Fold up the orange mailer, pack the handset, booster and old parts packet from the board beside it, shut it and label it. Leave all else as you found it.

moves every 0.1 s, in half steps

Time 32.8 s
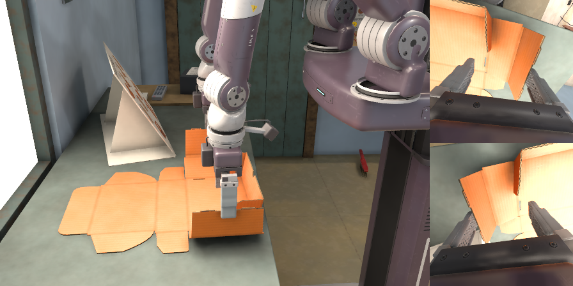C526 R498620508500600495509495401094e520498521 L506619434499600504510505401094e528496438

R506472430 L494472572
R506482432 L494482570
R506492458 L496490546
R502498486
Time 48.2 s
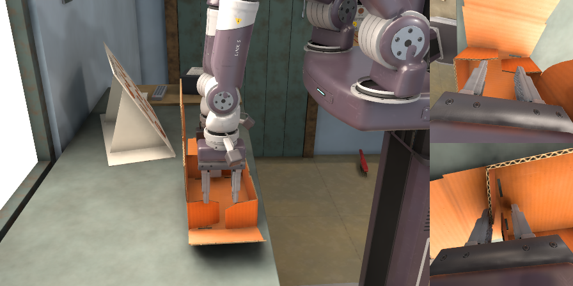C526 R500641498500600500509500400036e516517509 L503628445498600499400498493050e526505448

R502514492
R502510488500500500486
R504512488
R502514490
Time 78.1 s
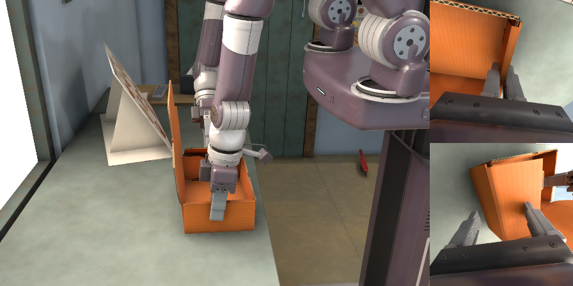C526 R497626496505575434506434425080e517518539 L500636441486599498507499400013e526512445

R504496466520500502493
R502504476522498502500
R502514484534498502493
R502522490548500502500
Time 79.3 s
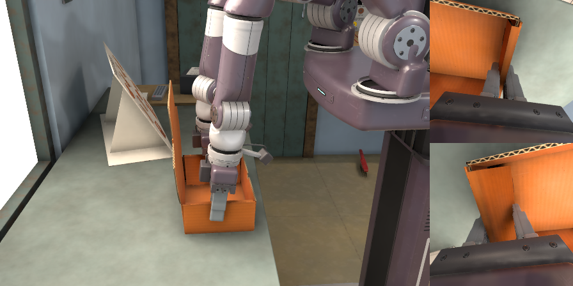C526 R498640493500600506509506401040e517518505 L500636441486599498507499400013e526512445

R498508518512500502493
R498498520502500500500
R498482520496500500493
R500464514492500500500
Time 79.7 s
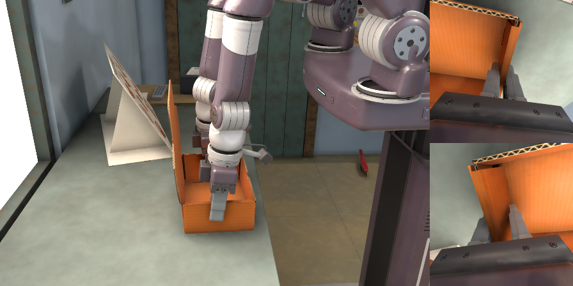C526 R497640496499600507509507401029e517518506 L500636441486599499507500400013e526512445

R502452506488500500493
R500444502482500498500
R500460500484500498496
R500484500488502498493
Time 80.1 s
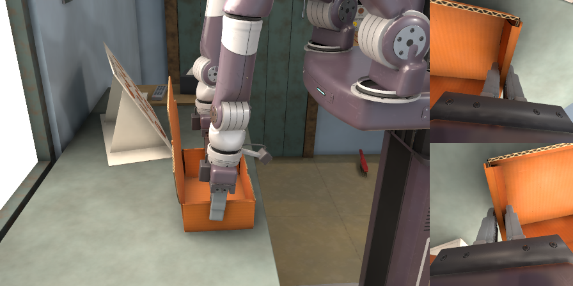C526 R497630496500600495509496400019e518508512 L500636442486599499507500400013e526512445

R502494500494502498493
R500496498498500500500
R500496496500500500494
hold
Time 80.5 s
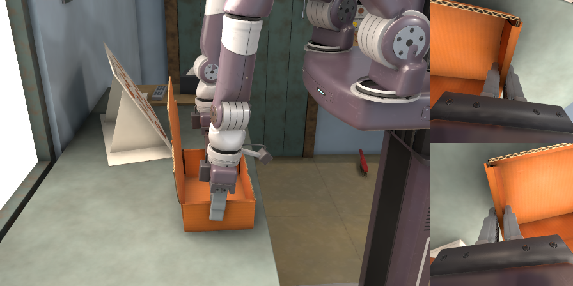C526 R497630496500600493508493401014e518508512 L500636442486599499507500400013e526512445

R500500498
R500502498
hold
hold
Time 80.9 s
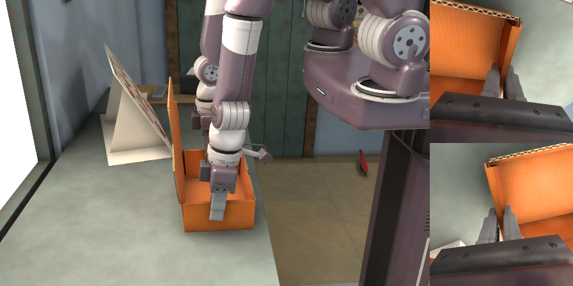C526 R497630496501600493508493401014e518508512 L500636442486599499507500400013e526512445

R500506496
R500514498 L502506498500500498521
R500516498 L502504498
R500516498 L502500498
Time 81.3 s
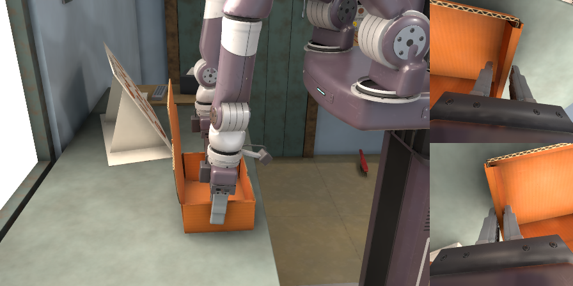C526 R497633495501600492508492401014e517510512 L500636441487599499507500400034e525512444

L504492500
R506504506 L504488502
L502480504500502500500
L502472506504504496500
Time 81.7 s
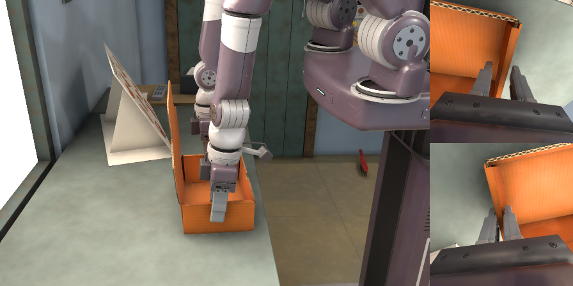C526 R497634495501600491508491401014e516511512 L500635441487599499507500400034e525510445

L504470506506504496500
L506472506504502496500
L504468506504502496500
L504468508506504496500
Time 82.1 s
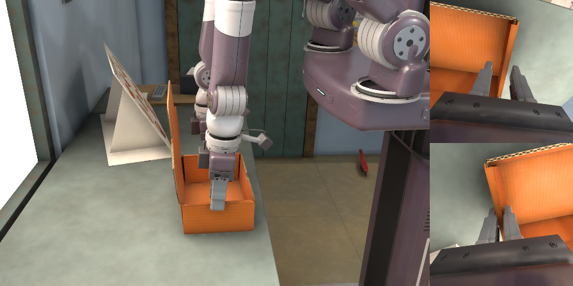C526 R497634495501600491508491401014e516511512 L501627443490599503504503400034e521502443

L504470508506504496491
L504470520512526496500e508476496
L502466536520554500491
L508464550526580504500
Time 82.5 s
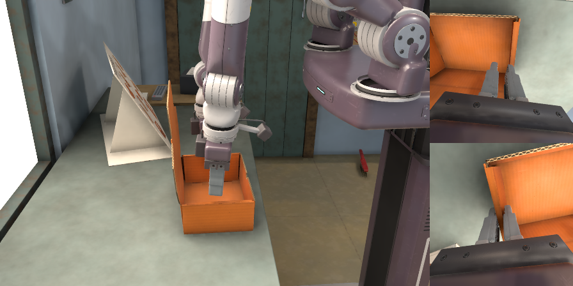C526 R497634495501600492508492401014e516511512 L501621447494599514484513402016e522497442

L504476554528590512493
L500492560530592522500
L496498566534588530500
L494506576540582538500
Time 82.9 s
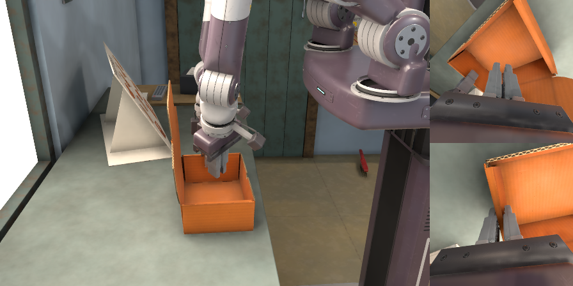C526 R497634495501600492508492401014e516511512 L501618460497592538424523439008e522498441

L494516584542574544491
L496518568534554538500
L496516542520530524500
L498514528512516516500
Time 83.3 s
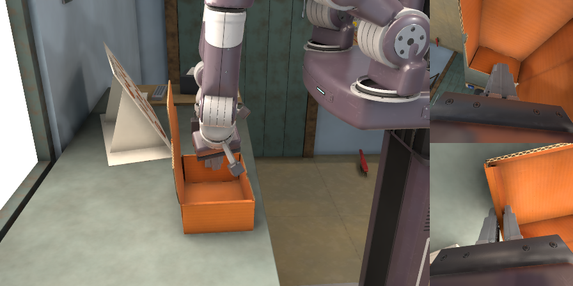C526 R497634495501600492508492401014e516511512 L500621474496580560403510479000e517508441

L498512524510512512500
L498514524510512512500
Re496504496 L498516526508512512500e502532508
Re494504496 L500532532506510508500e510546518
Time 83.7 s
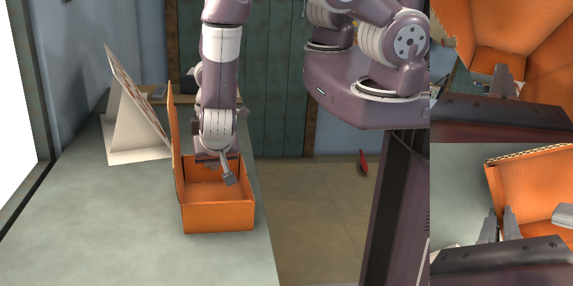C526 R497634495501600492508492401014e516511512 L499625479495575566401503489000e516514443

Re494504496 L502554540504506506500e508564528
Re496504496 L502566542e504572532
Re498504496 L500568540e500570532
L500546526e498546522
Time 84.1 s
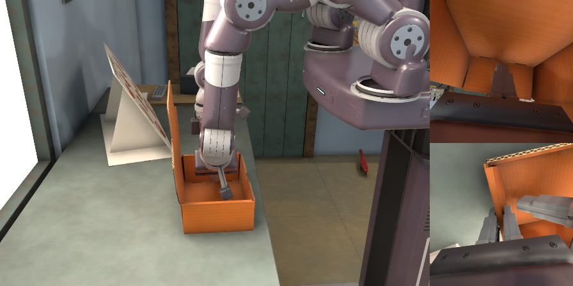C526 R497634495500600492508492401014e515511511 L499639488495573568400501493000e517529449

Le500516508
hold
hold
L502500502500500500500
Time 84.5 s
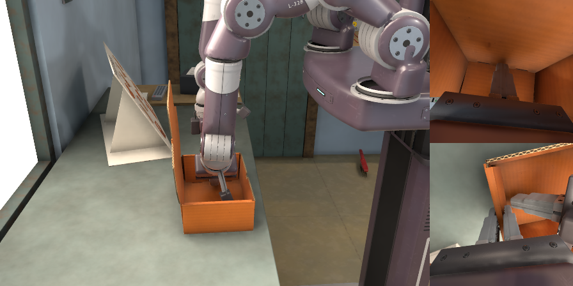C526 R497634495500600492508492401014e516511512 L499641489495573568400500492000e517531450

hold
L500500504500498498500
L498500512500492494500
L498502518500490492500
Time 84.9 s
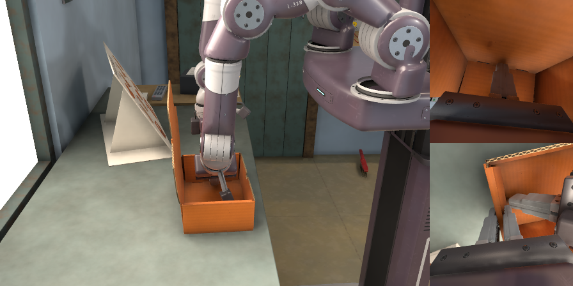C526 R497634495500600492508492401014e516511512 L499641490495573568401503490000e516531451

L500502520
L500502520
L500502524
L500506524502500500500
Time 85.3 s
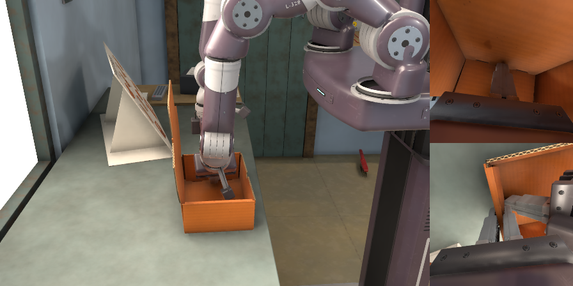C526 R497634496500600493508493401013e516511512 L498642494495574567401505487000e516532454

L502512516
L502512510
hold
L504512510
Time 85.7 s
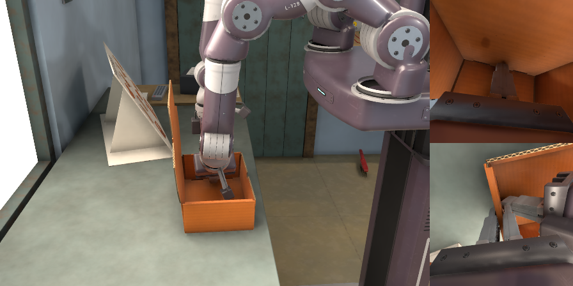C526 R497634496500600493508493401013e515511512 L498642495494573568401505487000e516533455

hold
hold
R498500496498498500513
R496496498500498500515
R496486500502500502500
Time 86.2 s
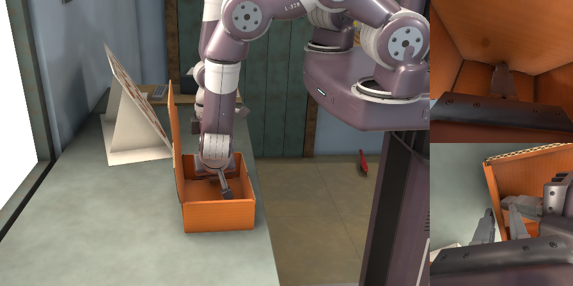C526 R497633496500600494509494401028e516511512 L498642495494573568401504487000e516533455

R498472500502500504500
R498450500504500506500
R496438500506500506493
R498456500506500504500
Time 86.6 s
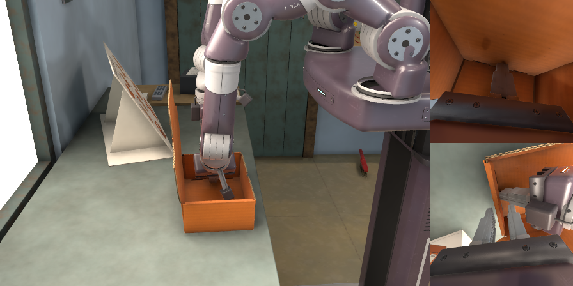C526 R496623495496600497509498400021e520503512 L498642495494573568401505487000e516533455

R500484502506502500500
R498500502504500500493
R500508502
R502512502500500500495
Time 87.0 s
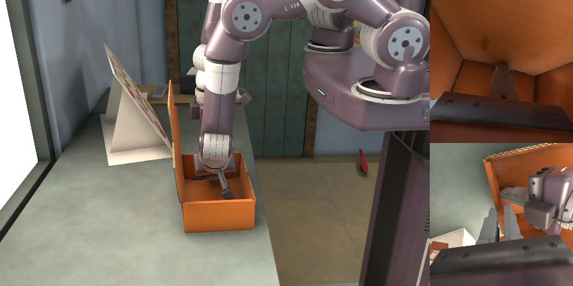C526 R496623495496600500509500400008e521502511 L498642495494573568401505487000e516533455

R502514504
R500514504500500500497
R500512502
R500512502
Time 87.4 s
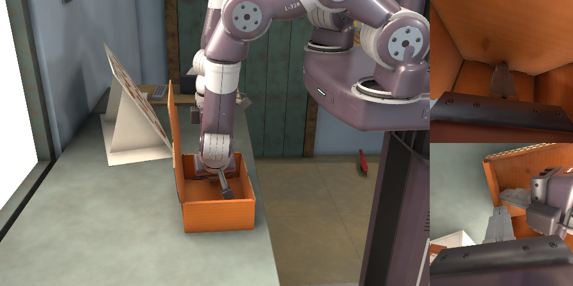C526 R496626495496600500509500400000e520505510 L498642495494573568401505487000e516533455

R502514502498500500500
R502512504
hold
R502510504
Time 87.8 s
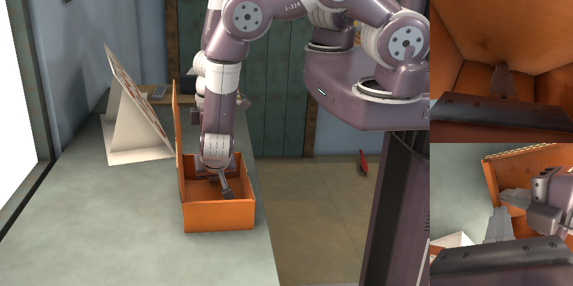C526 R496626495496600499509500400000e520505510 L498642495494573568401504487000e516533455

hold
hold
R502504504 L504504500498504502500
R502494504 L504492488498510508500
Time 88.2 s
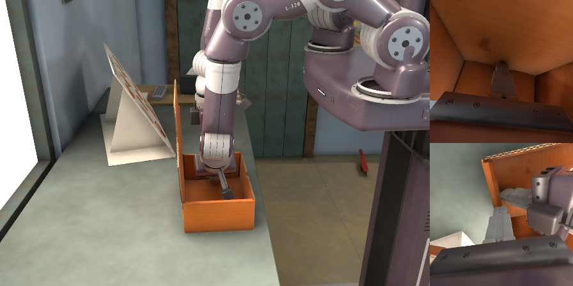C526 R496626495496600499509500400000e520505510 L498642495495573568401504488000e516533455

R502484504500500498500 L504458464498510508500
R504476504500500494518 L506420438498504504510
R508478502 L512412426494492494507
R506486502500500498521 L516424426488478482500
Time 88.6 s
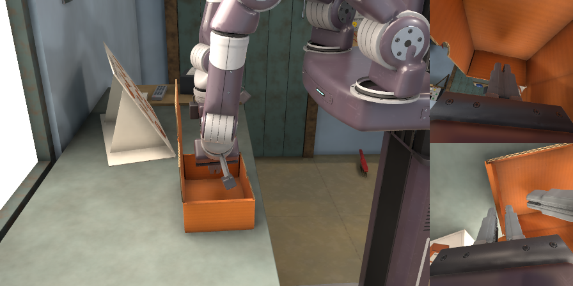C526 R497622496500600499509499400032e521502512 L500627481494576565401503487004e520519446

L518448430480460470507
L522470432470440460514
R500500502 L522484432466428458500
L518488430464422464508
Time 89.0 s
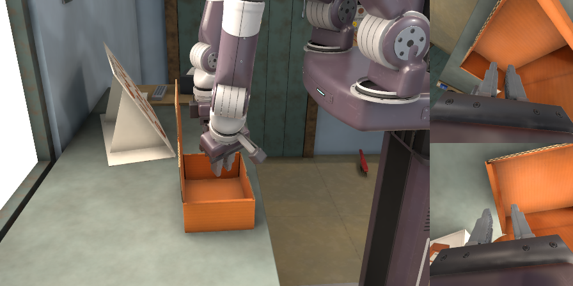C526 R496622496500600499509499400036e521502512 L504620465491589544422521441026e527504443

L508492428464418470500
L498494428466416476508
L492498428466414484500
L492502430466414490500
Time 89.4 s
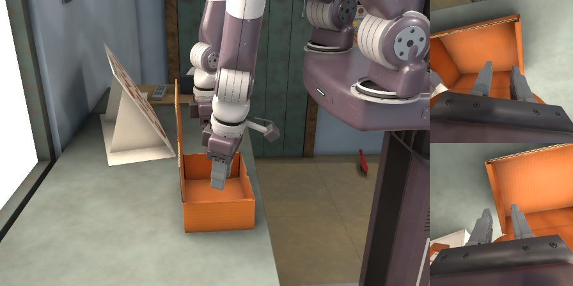C526 R496622496500600499509499400036e521502512 L503620449488598514477511403034e528497444

R502518502 L494526444474430496500
R502542502 L498560464482454500500
R502554500 L502570480490474500500
R502556500500500500490 L504562494496490500492
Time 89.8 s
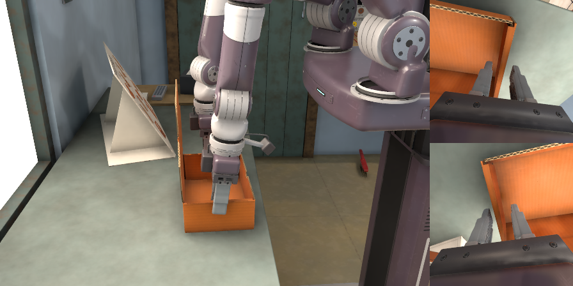C526 R496631496500600500509500400036e518508510 L502632442487599499508500400033e527506445

R502540502 L504542500498498502500
R502518502500500502464 L502518500498500502474
hold
L502500504
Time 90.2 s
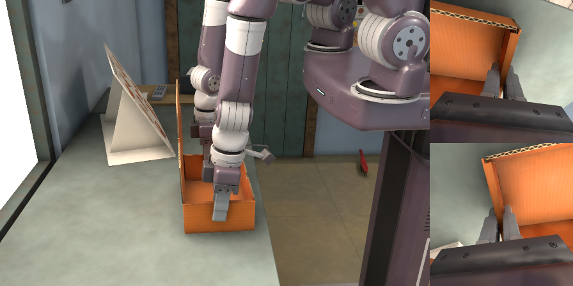C526 R496635496500600500509500400013e516513509 L502636442486599498508499400013e528512445

hold
hold
R502498500 L502498504
R502486498e500488498 L502486504e500488500
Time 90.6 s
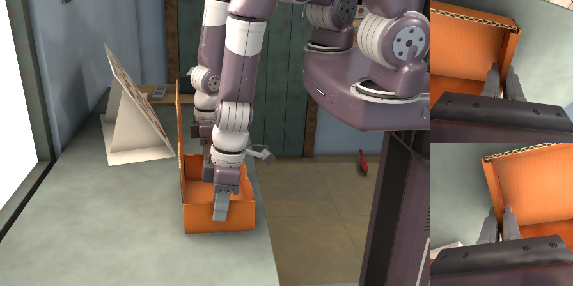C526 R496635496500600500508500400013e516513509 L502636442487599498508499400013e528512445

R502470498e500472498 L502468504e498472500
R502456500e500460498 L500456504e496460500
R502456500e498460498 L502458504e496460500
R502466498e498470498 L502468504e496470500
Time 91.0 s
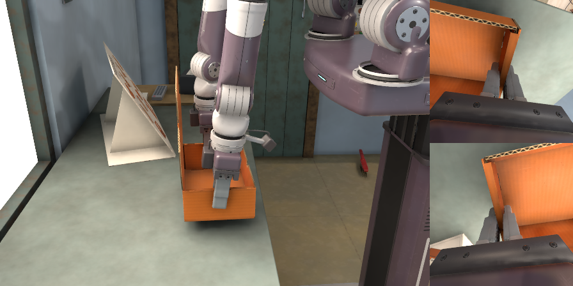C526 R496627496500600500508500400013e516505509 L502627442486599498508499400013e528504445

L500484504
hold
hold
L502496504
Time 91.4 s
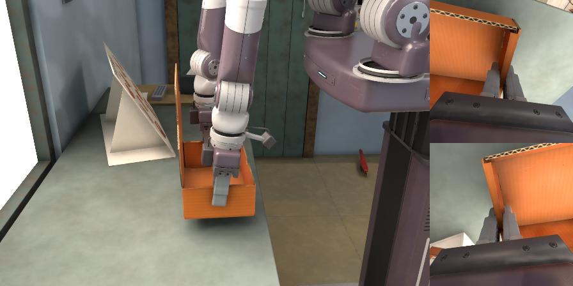C526 R496626496500600500508500400013e516503509 L502627442487599498508499400013e528503445

hold
R502496500
B500496500
B499489499
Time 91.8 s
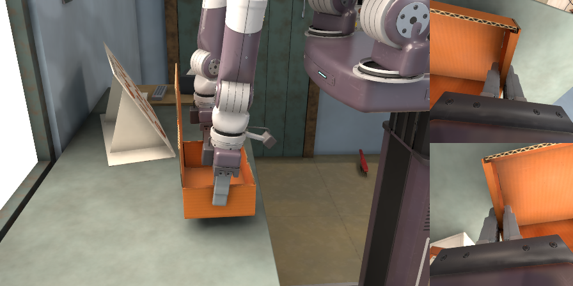C526 R496626497500600500508500400013e516503509 L502627442487599499508500400013e528503446

R502496502 L500496506500500500500 B499480499
B499470498
B498462497
B497455497
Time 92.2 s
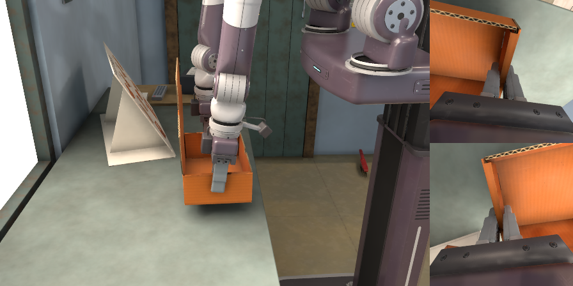C526 R496626512500600500507500400013e516503523 L501626458487599499507500400013e527502459

B497450497
B497444496
L502498504 B497440496
B497436496
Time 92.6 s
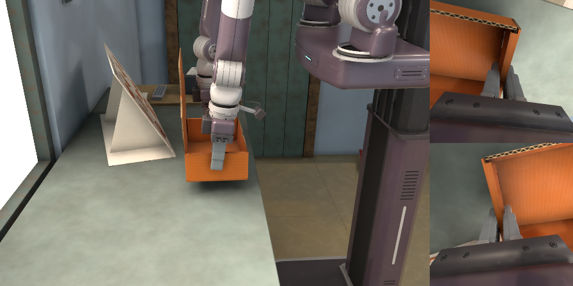C526 R496626539500600500506500400013e515503548 L500627484487599499506500400013e526503484

B497433495
B496432495
B496432495
B497433496
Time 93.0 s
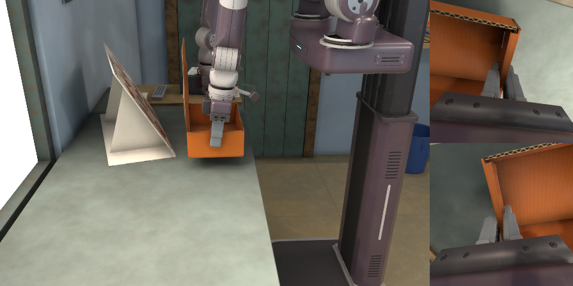C526 R496626571500600500505500400013e516503579 L499626516487599499504499400013e525503515

B497435496
B497438496
B497443496
B497449496
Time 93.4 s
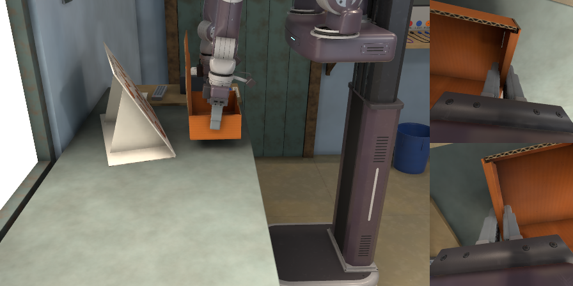C526 R496626599500600500504500400013e516503607 L499626545487599499503499400013e525503543

B497455497
B498462497
B499469498
B499478499
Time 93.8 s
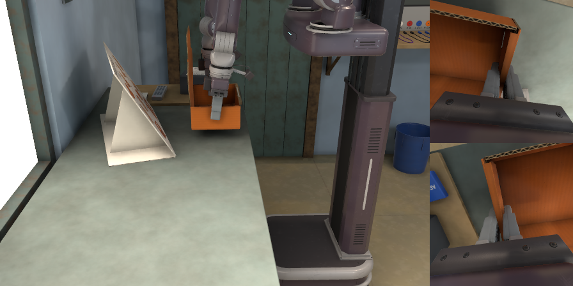C526 R496626616500600499503499400013e516503626 L499626561487599499502499400013e525503562

B499487499
hold
hold
hold
